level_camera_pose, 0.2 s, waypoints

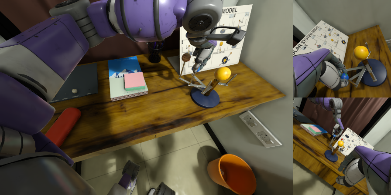R 434 217 1, -9 97 24, -33 -26 91, 14, tips 15 32 125, 21 61 126, 4 61 126, -12 62 122. L 196 250 320, 3 100 -1, -68 2 -73, 14, tips 16 -31 124, 25 -59 126, 6 -60 126, -10 -43 56. Base. Head 30 55. Camera 419, 0 82 57, 100 0 0
R608554250491597524467474591014t500500500i500500500m500500500r500500500 L549562330503600499432502427014t500500500i500500500m500500500r500500500 B500500500 E500500

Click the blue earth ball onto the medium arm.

R608554250491597524467474591015m500499500 L549562330504600499432502427000t502479493i497513495m499510495
